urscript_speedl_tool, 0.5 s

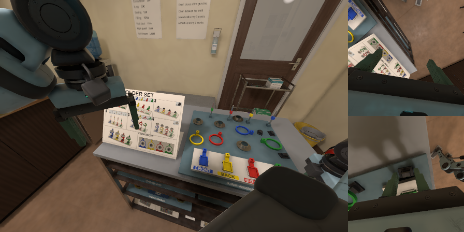R 488 461 191, 0 100 0, -35 -1 -94, 38. L -154 196 206, 0 100 0, -89 0 -45, 110. Base. Camera 1357, 0 59 81, 100 0 0

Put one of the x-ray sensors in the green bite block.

speedl(in_tool([0.000, 0.000, 0.002, 0.00, 0.00, 0.00]), a=5) # right
rq_move(213) # right
speedl(in_tool([0.000, 0.000, 0.000, 0.00, 0.00, 0.00]), a=5) # left
rq_move(0) # left
set_base([0.000, 0.000, 0.000])
